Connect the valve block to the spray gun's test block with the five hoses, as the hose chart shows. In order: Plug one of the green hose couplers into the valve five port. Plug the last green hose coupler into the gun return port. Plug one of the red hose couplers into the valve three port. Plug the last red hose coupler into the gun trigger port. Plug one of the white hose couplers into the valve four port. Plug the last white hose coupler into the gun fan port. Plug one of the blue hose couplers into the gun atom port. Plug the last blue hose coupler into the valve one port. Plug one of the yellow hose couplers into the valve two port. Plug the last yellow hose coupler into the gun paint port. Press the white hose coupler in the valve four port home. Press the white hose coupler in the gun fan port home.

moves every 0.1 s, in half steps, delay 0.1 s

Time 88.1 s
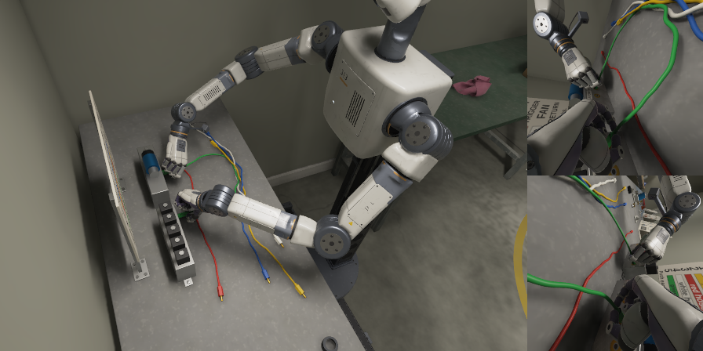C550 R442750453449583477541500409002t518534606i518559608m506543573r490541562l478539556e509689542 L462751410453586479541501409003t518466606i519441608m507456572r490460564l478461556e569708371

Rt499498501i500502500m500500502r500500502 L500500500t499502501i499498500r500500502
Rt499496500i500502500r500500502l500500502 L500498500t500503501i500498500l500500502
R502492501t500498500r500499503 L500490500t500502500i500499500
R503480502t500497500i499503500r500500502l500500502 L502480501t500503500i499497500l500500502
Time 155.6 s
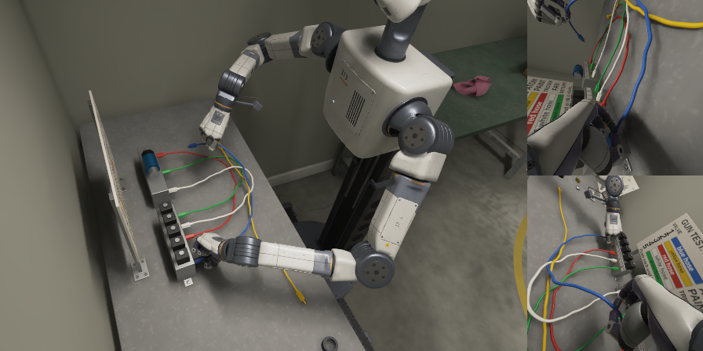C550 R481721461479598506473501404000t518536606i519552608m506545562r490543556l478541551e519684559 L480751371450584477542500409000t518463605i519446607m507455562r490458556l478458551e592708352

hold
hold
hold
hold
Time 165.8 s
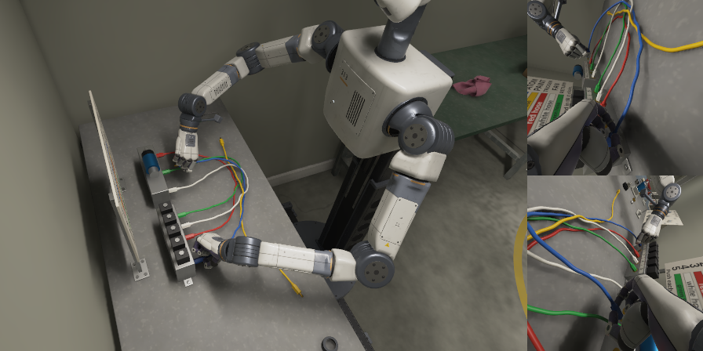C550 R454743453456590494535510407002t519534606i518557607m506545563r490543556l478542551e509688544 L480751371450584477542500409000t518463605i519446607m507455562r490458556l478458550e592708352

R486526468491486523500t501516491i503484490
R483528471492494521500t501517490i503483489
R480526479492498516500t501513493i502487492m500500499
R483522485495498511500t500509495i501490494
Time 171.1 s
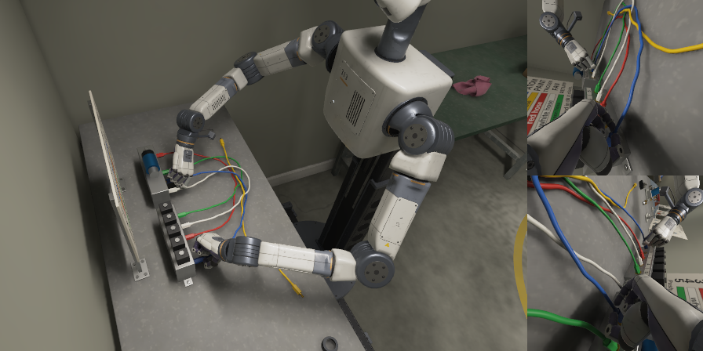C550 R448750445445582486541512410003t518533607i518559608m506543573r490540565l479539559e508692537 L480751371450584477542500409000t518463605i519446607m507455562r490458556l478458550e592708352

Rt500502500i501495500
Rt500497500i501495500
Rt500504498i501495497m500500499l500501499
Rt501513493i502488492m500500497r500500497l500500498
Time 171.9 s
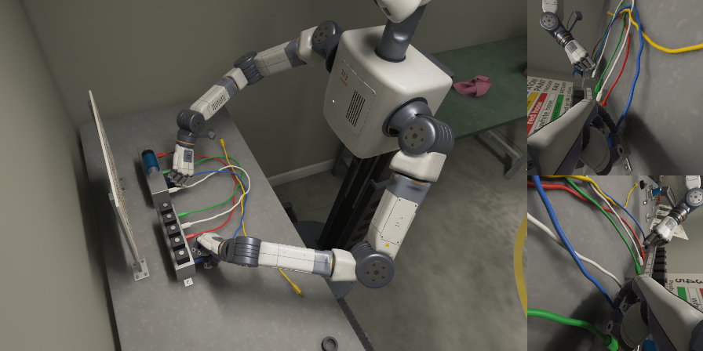C550 R448751445445583486541512410000t518537606i519553608m507544571r490540562l479539556e508692537 L480751371450584477542500409000t518463605i519446607m507455562r490458556l478458550e592708352

R490498494494500499500t502514492i503486491m500500497
R485498493492500498500t502516491i503484490m500500497r500500497l500500498
R481496493490500497500t502518490i504483488m500500497l500500498
R479496492489502498500t502519489i504482487m500500497r500501497
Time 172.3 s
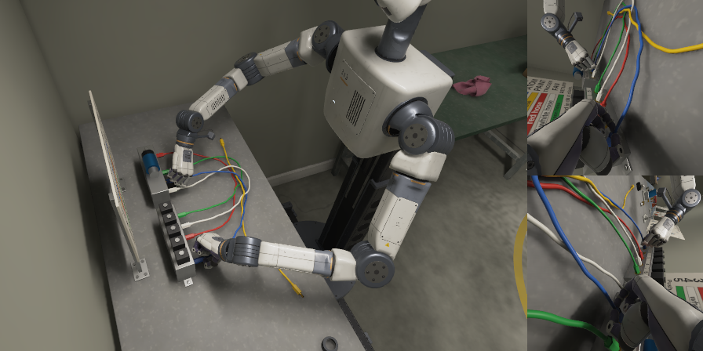C550 R448751444447583483542508409000t518537605i519553608m507544567r490540559l479539554e508693536 L480751371450584477542500409000t518463605i519446607m507455562r490458556l478458550e592708352

R477496491498502503500m500500497l500501498
R475496492512500507500
R476496490520500510500m500501498r499501499
R476496490521500512500
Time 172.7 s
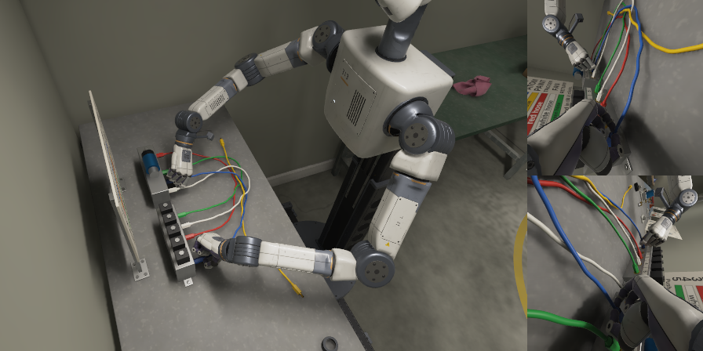C550 R447751444446583485542511410000t519537605i519553607m507544564r490541557l479540552e507692535 L480751371450584477542500409000t518463605i519446607m507455562r490458556l478458550e592708352

R481500493509500505500r500501499l500501499e487490490
R483500494490502497500
R486500496486502496500
R492498498r499502499l500501500
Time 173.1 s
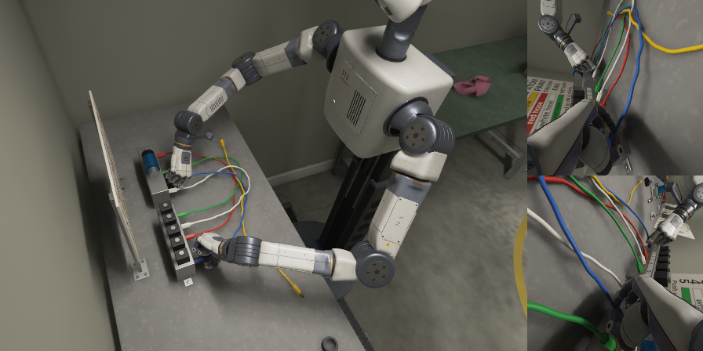C550 R446751444445583486542512410000t519537605i519553607m507545563r490542556l478541551e507692535 L480751371450584477542500409000t518463605i519446607m507455562r490458556l478458550e592708352

R495498497
hold
hold
R497498498t502518490i504483488 L497498498t502482490m500500501l500500501
R499498497t501512494i502490493m500499503r500499502l501499502 L498498499t501488494i502510493m500501504r500501502l500500502
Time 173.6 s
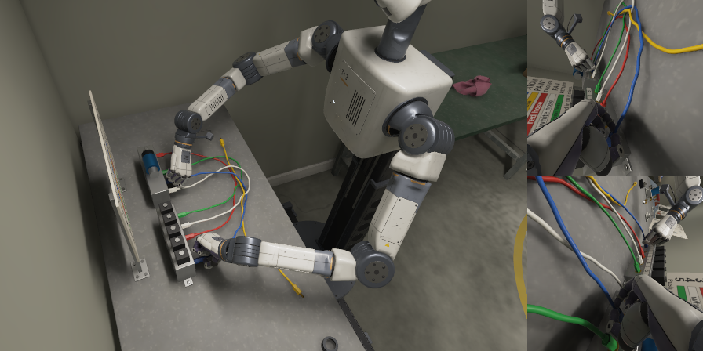C550 R446751444445582486541512410000t518537605i519553607m507545563r489543556l478542551e507692536 L480751371450584477542500409000t518463605i519446607m507455562r490458556l478458551e592708352

Rt500502499i500501498m500498507r501498506l501497504 Lt500498499i500500498m500501507r500502506l501502507
R498498499500500500500t499497501i499507500m500499506r501496507l500499505 Lt499503501i499493500m500501509l501502507
Rt499496501i499507500m500500508r500498508l500499504 Lt499504502i499493501l501502506
Rt500496502i499506501 Lt499504502i499494501m500500502r500500502l500501503
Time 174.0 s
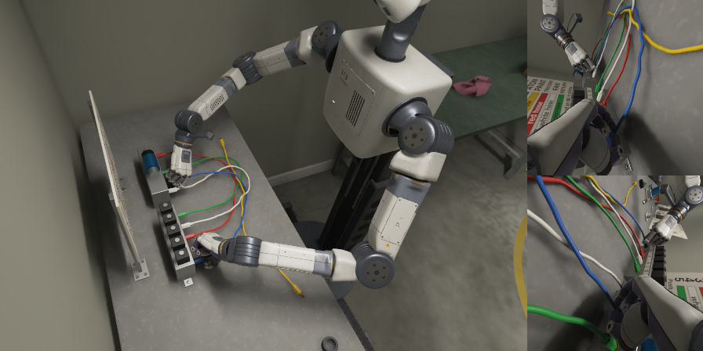C550 R446750444445582486541512410000t518536605i519557607m507543569r490540562l478540555e507691536 L480750371450583477542500409000t518464605i519442607m507456570r490460561l479460557e592708352

R499502497i499505501l500500502 Li499498501m499500502r500500502l500500502
R499500497t500495501i499507501 L498500499t498505501i499497500m499500502r500500502
R500492496t500497500i499507501l500500502 L499492497t498505501r500500502
R502482497t500497500i499509501 L501482498t498507501i500497500r500500502
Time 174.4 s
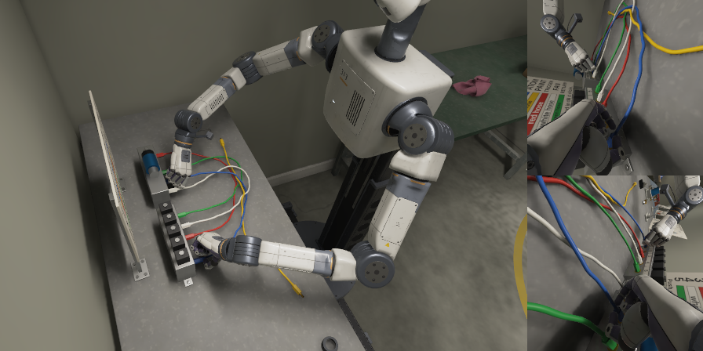C550 R446750444445582485541512410007t518531607i518562607m507543574r490540566l478540558e507691536 L480750371450583477542500409006t518468606i518438608m506456573r490460564l478461560e592708352

R504468498 L503468499r500500502
R506458501502502501500t500497500i499508500 L509460501t500503500i499497500
R513460513501504498500i500502500l501499501 L522460499499496497500t500500499
R524470526502510497500i500498500 L536470499501490494500t501500499
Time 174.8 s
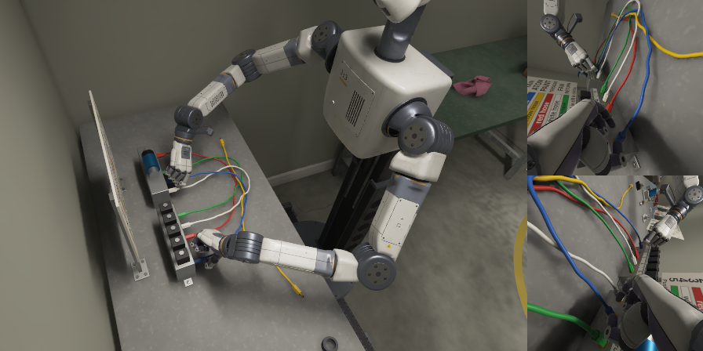C550 R447743444445582486541512410014t518528607i517571608m507543574r490540566l478540559e506688539 L481743371450584477542500409014t517474607i517434608m506456574r490460566l478461560e594706349

R528482538501520494500i500496500 L548480494504480493500i500499500
R531488542501530491500 L553488490504470493500
R530492544501534491500 L554492488505464491500
R529494541500536493500 L551496489505464491500
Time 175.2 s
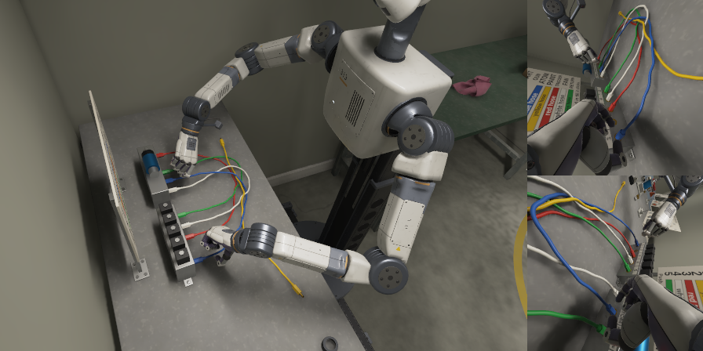C550 R454739453448585497524511403014t518527607i517568608m507543574r490540566l479539560e510686548 L493739369460587471559500419014t517474606i517433608m506456574r490460566l479461560e603707348

R527498540500536493500 L549496488507464492500
R523498540500536493500 L548498487506464494500
R524500538498536492500 L548500487506462494500
R524500538497536493500 L545502488503462495500
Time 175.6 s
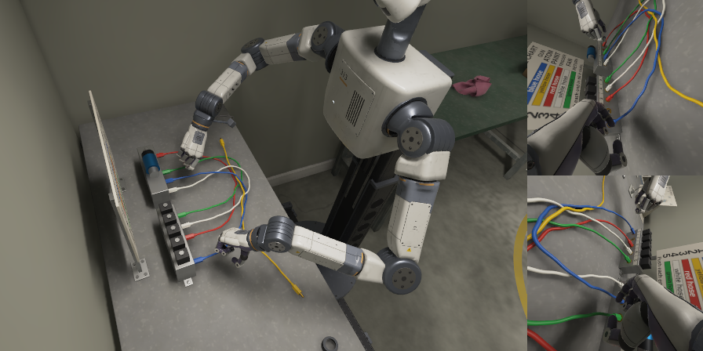C550 R458739461452587508502510401014t518527607i517567608m507543574r490540566l479539560e516686554 L502739367471590466576500435014t517474606i517433608m506456574r490460566l479461560e612710351

R524502538498536496500 L544502489503462495500
R524502538498536496500 L544502489502462497500
R524502538497536498500 L544502489503464499500e536520536
R524502538498536499500 L544502489501462498500
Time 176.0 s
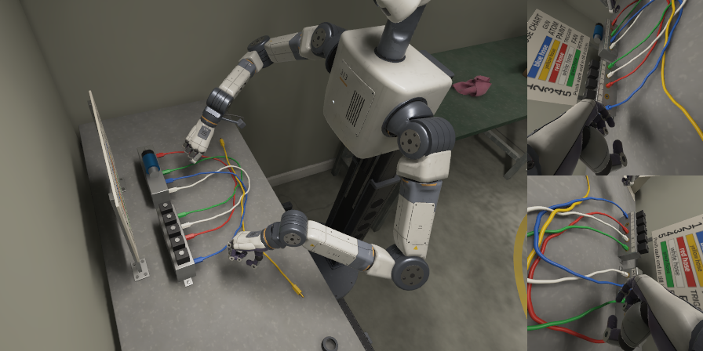C550 R464739469459589517477508403014t518527607i517567608m507543574r490540566l479539560e522687560 L512739364483591463591500458014t517474606i517433608m506456574r490460566l479461560e620714357

R524504538497536501500 L544504489500462500500
R522506537499536502500 L542506488498462499500
R522506537501536503500 L542506488496464500500
R523506535500538504500 L542506488496464500500
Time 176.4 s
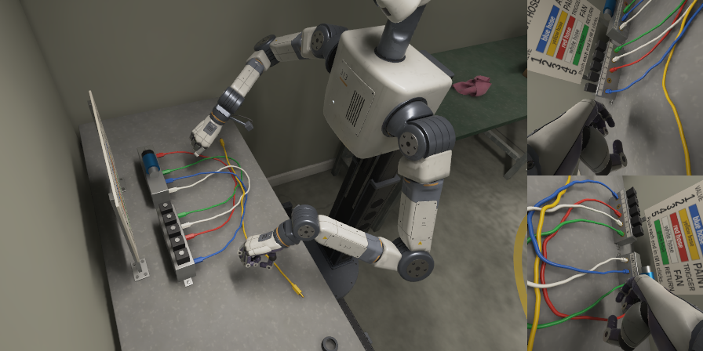C550 R469740479464589527450506414014t518527607i517567608m507543574r490540566l479539560e528689563 L522740361495591459599500487014t517474606i517433608m506456574r490460566l479461560e627718365

R525506536500536504500 L545506488496462500500
R524508538501536505500 L546508490494462499500
R523508540503536507500e524514503 L544510489491462499500
R524510538505536508500e524518498 L542510488489464498500
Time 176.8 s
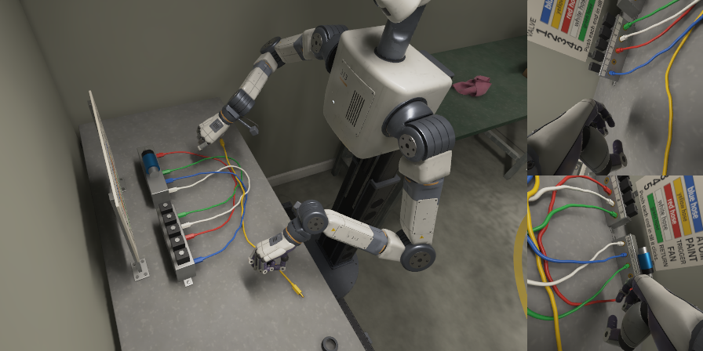C550 R474741486468588535431504428014t518527607i517567608m507543574r490540566l479539560e535691565 L531741359505590456599500510014t517474606i517433608m506456574r490460566l479461560e632720375

R525512536505536508500e526522495 L544512489489464498500
R525514536506536506500 L544514489490464497500
R525516539508536507500 L547516489490464497500
R524520541508534507500 L545520488489464495500
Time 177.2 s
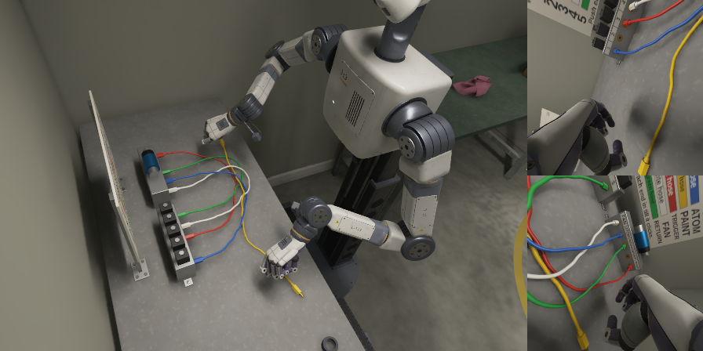C550 R479744494474586545415502448014t518527607i517567608m507543574r490540566l479539560e540696564 L541744357518587453593500536014t517474606i517433608m506456574r490460566l479461560e635722384

R524526538509532505500 L544526489490466494500
R520530533507530504500 L538528491491470495500
R514532523505522503500 L529532492495478497500
R510530515503514502500 L518532494497486498500
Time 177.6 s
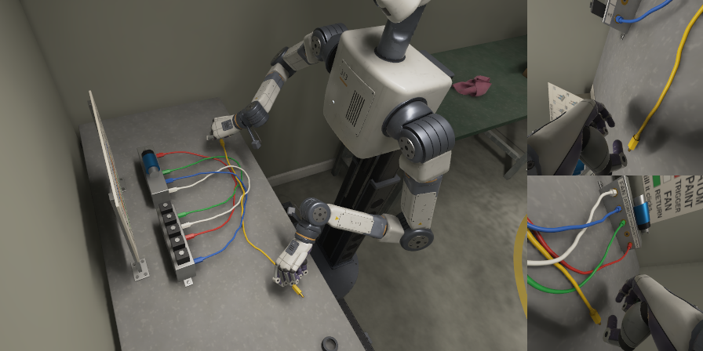C550 R484749502482583553405500468014t518527607i517567608m507543574r490540566l479539560e546701561 L550749354531583454583500556014t517474606i517433608m506456574r490460566l479461560e637723391

R504520505 L509522496
R502508501 L503508499498498499500
hold
hold
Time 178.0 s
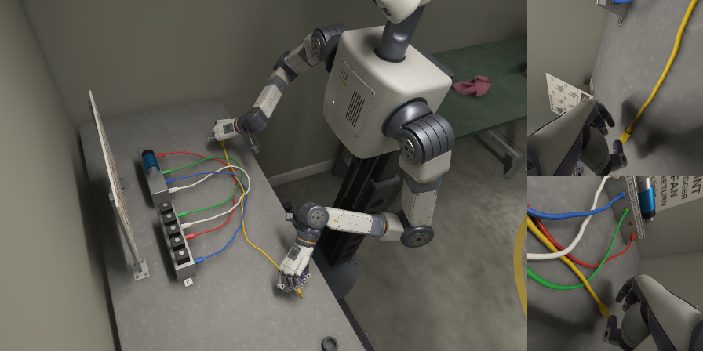C550 R485752503484582555404500472014t518527607i517567608m507543574r490540566l479539560e547702561 L552752354534582454580501560014t517474606i517433608m506456574r490460566l479461560e637723392

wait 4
R500498500
hold
hold
hold
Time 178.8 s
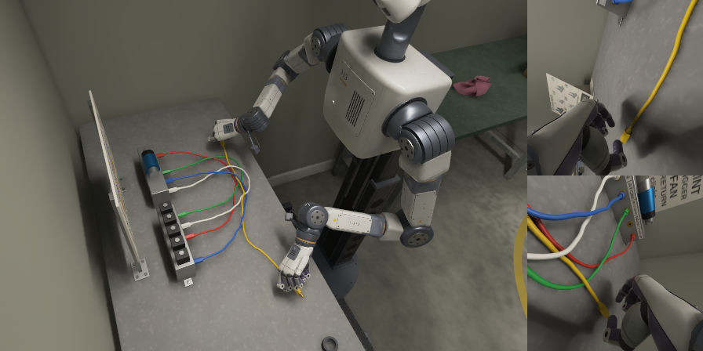C550 R485752503484582555404500472014t518527607i517567608m507543574r490540566l479539560e547702561 L552752354534582454580500560014t517474606i517433608m506456574r490460566l479461560e637723392

R501512503506498501500 L501512498498496496500
R501524503512496503500 L503526495492492493500
R502530501 L502532497
R500528500504498500500 L501528498
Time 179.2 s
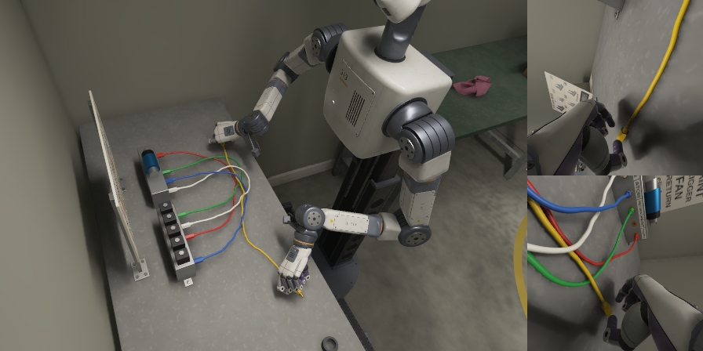C550 R485756504482579559405500470014t518527607i517567608m507543574r490540566l479539560e547703559 L552757353538579453578500562014t517474606i517433608m506456574r490460566l479461560e636723393

R500522500 L500522500
R500514500 L500516500
R500508500
hold
